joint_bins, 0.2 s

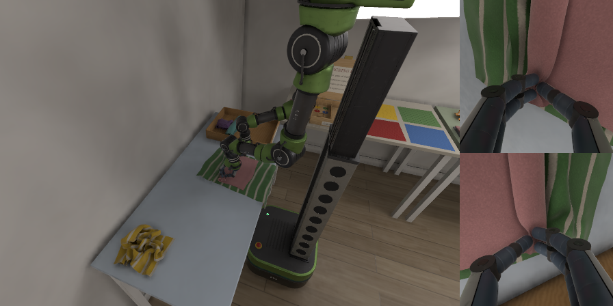R joints -22 -5 77 6 -86 21, 409 -101 835, 42 0 -91, 91 0 42, 0, tips 0 -13 145, 12 3 146, -12 4 147. L joints -24 -3 75 6 -85 22, 413 89 834, 43 0 -90, -90 1 -43, 0, tips 0 9 145, 12 -5 147, -12 -6 147. Torso joints 844. Base. Camera 74 888 1760, 27 -70 -66, -93 -36 0

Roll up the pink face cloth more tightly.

128 128 128 128 128 128 0 128 128 128 128 128 128 128 128 128 129 128 128 129 128 127 0 128 128 128 128 128 128 128 128 128 128 128 128 128
